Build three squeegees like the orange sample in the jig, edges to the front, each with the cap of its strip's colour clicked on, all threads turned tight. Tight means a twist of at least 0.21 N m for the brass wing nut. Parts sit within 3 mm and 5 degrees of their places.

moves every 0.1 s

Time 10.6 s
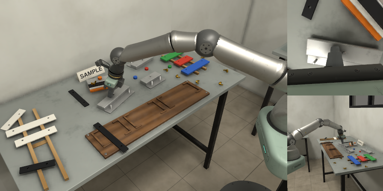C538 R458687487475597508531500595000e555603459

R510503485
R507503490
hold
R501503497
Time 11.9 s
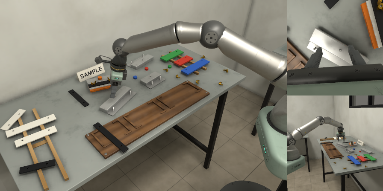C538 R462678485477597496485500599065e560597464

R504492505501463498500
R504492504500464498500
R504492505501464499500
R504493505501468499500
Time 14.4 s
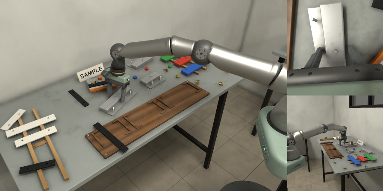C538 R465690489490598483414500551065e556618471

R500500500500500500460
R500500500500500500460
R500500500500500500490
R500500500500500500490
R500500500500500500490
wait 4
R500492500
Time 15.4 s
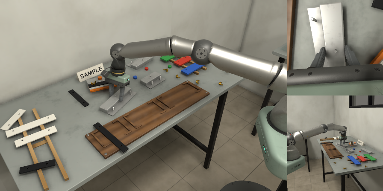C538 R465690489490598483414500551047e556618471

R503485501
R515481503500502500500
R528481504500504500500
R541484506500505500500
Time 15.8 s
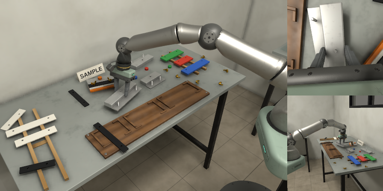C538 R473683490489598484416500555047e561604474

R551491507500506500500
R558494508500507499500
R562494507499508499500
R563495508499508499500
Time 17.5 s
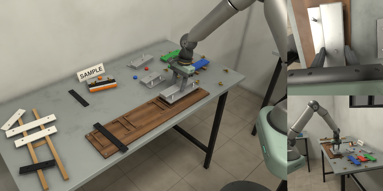C538 R539682499486598488435500576047e605560479

R500503499
R500504499499500501500
R499503499499500501500
R500503500499500501500
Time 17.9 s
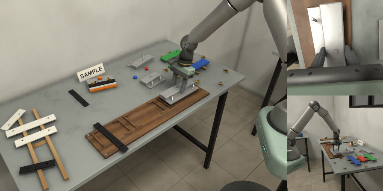C538 R539684499484598486435500576047e605561480

R501503500
R502503501
R502501502
R501501502501500499500
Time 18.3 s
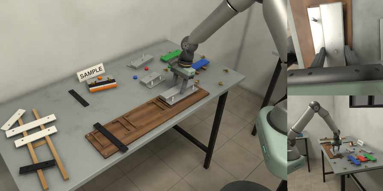C538 R539685499484598486435500576047e605562481

R500501501502500498500
R499501501
R498500502
R499501502
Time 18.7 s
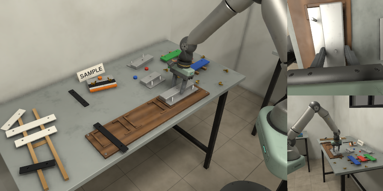C538 R539686500486598487436500576047e603562481

R500502501
R500503500
R500503500
hold
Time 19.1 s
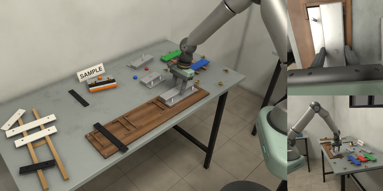C538 R539687500485598488436500576047e603563481

hold
R500501500500500500510
hold
hold
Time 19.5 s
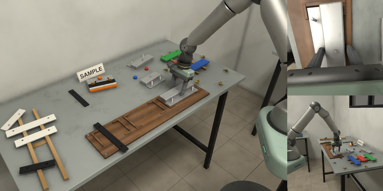C538 R539688500485598487435500576057e603563481

hold
R500497500
R500490500
R504481506501500499511
R510474517
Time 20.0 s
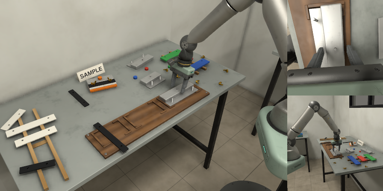C538 R540683501486598488435500576066e605561479

R517476531501499498500
R524485544502499497500
R528491552503499496500
R530494554503499496500
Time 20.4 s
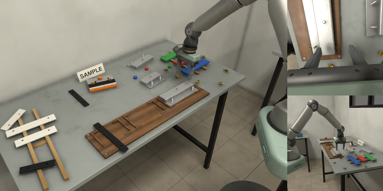C538 R549675519490599491434500575068e611559482

R530494554503499497500
R530494553504499497500
R530494553504499496500
R529495552503499496500
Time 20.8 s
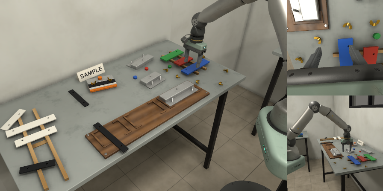C538 R563673542496600496433500574068e615563489

R526495548503499497500
R522495540503500498500
R516496529502500498500
R510499518
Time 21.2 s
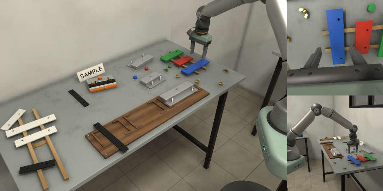C538 R573671560499600499433500574068e618568495

R505499510501500499500
hold
R500500500
hold
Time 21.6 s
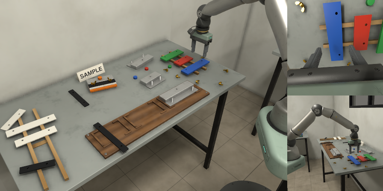C538 R574670563500600500433500574068e618569496

R500500500
R500503500
R500510500e502504505
R499518500
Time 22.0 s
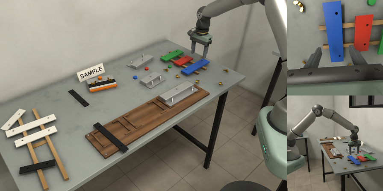C538 R574673563500600500433500574068e618569497

R499523500
R499527499
R500527500
R500524500
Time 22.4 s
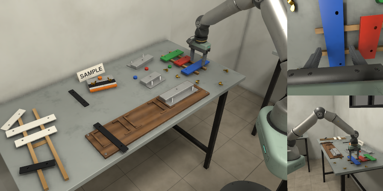C538 R574685563500600500433500574068e616574501

R500517500
R500510500
R500504501
hold
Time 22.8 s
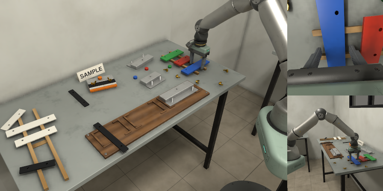C538 R574689563500600500433500574068e615577503

hold
R500500500500500500460
R500500500500500500460
R500500500500500500460
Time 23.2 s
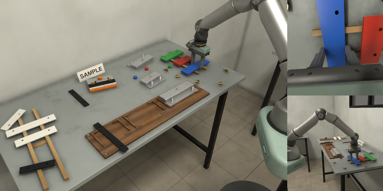C538 R574689563500600500433500574049e615577503

R500500500500500500490
R500500500500500500490
R500500500500500500490
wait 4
R500494499
R499487497
R496481487
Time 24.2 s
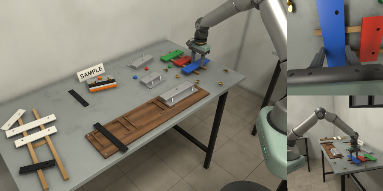C538 R573685562500600500433500574049e616575501

R491479476
R486484462
R483491451500501500500
R482494447
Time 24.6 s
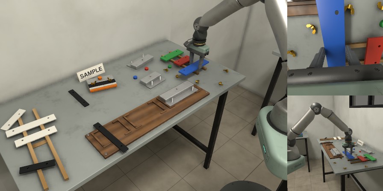C538 R567679543500600500433500574049e614565491

R481493446
R481494446499501500500
R481494447
R481494447499501500500
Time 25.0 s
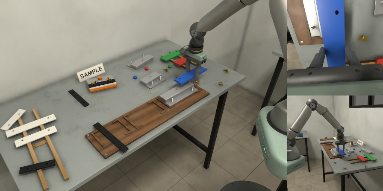C538 R559677520500600500434500575049e611557479

R481494447500501500500
R482494448
R484495451
R487501461499501500500
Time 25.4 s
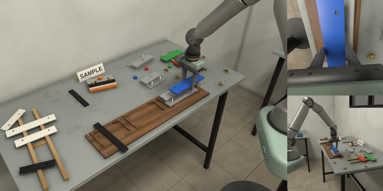C538 R552675500500600501435500576049e608552467

R490506471
R494509484
R497509493
R499506499
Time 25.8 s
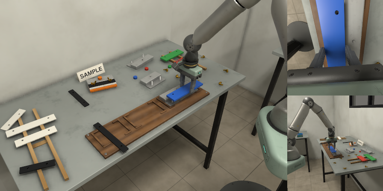C538 R549678491500600500435500576049e605553466

hold
hold
hold
R500504500500500501500
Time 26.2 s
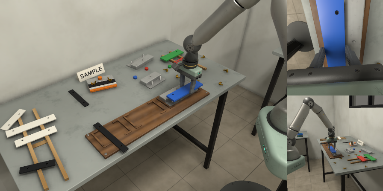C538 R549679491500600500435500576049e605553466

R500508501
R500509501
R500508500
R500507500
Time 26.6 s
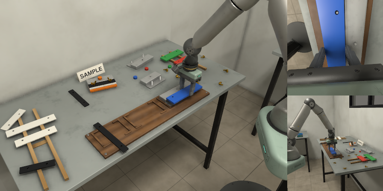C538 R549682492499600500435500576049e603555467

R500506500
R500504500
hold
hold
hold
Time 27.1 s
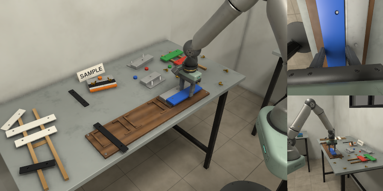C538 R549684492499600500435500576049e602556468

R500499500500500500510
hold
hold
hold
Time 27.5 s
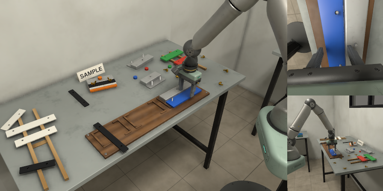C538 R549684492499600500435500576059e602556468

R499497499
R499491498
R492486492499500501500
R480486482497501503500
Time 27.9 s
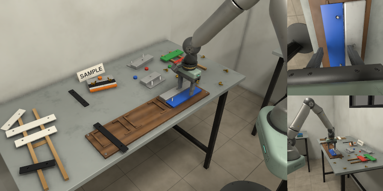C538 R547680490499600499436500576059e603554467

R467491471496502505500
R458496463495503507500
R454500459494503507460
R454501458494503507460
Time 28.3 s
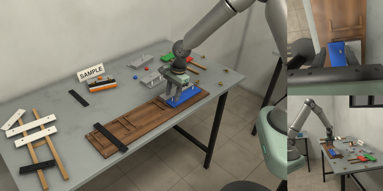C538 R527678473488599491439500579030e598556464

R453500458494503508460
R454500458494503508480
R453500458494502508500
R453500458494502508500
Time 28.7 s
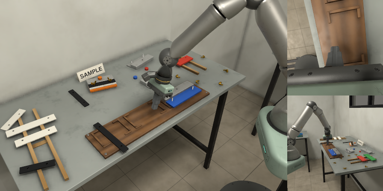C538 R506678454477596483442500582000e589561462

R453500458494503508500
R454500459495503509500
R454499459495503509500
R453499459495503508500
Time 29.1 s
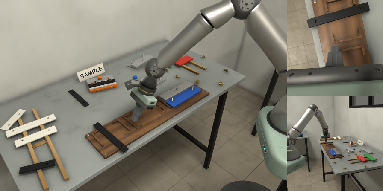C538 R486678435464590477446500584000e578567458

R453500459495503508500
R453500459495503509500
R454499459495503509500
R454499459495503508500
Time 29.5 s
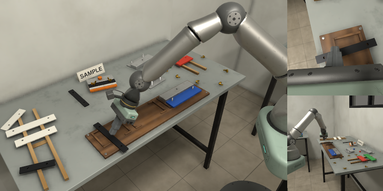C538 R465678417452583472450500587000e567577450

R453499460496503509500
R453499460496503509500
R453499459496503509500
R453498460496503509500
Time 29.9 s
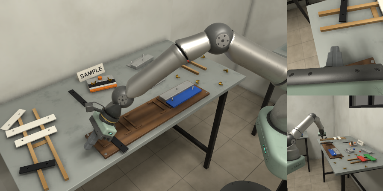C538 R444678398441575469454500589000e557589439

R454498460496503509500
R455499462496503509500
R460502466496502508500
R468506473497502506500
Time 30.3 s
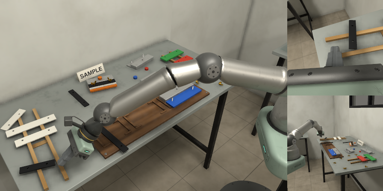C538 R425678382432566467457501590000e549608425

R479509484498502505500
R490511492
R496508499
R499504501
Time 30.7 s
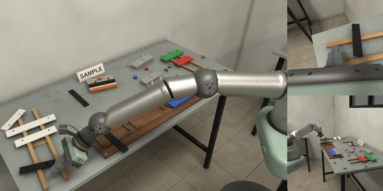C538 R421682379430563467458500591000e547619420

R500501500
hold
hold
R501505501501500499500
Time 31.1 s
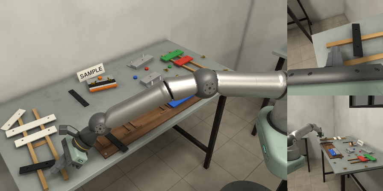C538 R421682379430563468458500591000e547620420

R502510502502500497500
R502515502501500497500
R502517501501500497500
R501515500
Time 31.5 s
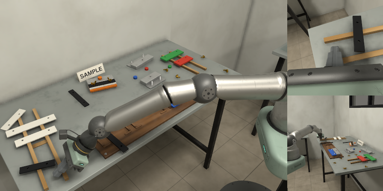C538 R422688380432567469458500591000e547624418

R500510500
R502506502
R505501503
R510499506
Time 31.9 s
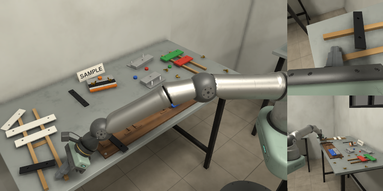C538 R424691380432567469458500591000e547623419

R515500510
R518501513
R520501513
R520500513
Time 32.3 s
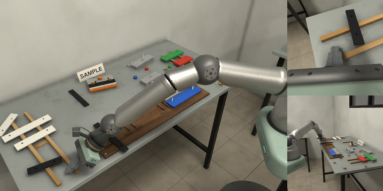C538 R432691386432567469458500591000e548611426

R520500512
R518500511
R514501509
R509501506
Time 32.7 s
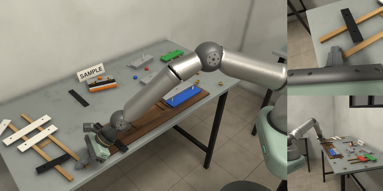C538 R439691390432567469458500591000e551603433

R505501503
R502501501
hold
hold
hold
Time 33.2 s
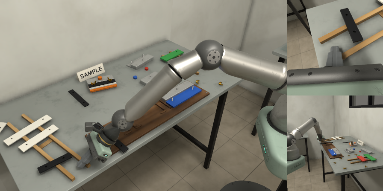C538 R440691391432567469458500591000e551601434

R501494500
R501489501501502498530
R501487503503509492500
R501488504504516486500
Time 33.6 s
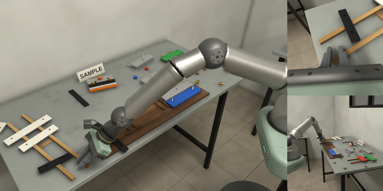C538 R440687392435571474464500593029e553597427

R502490504505522483500
R502494506504527481500
R503496504502530483500
R503496505501532487500
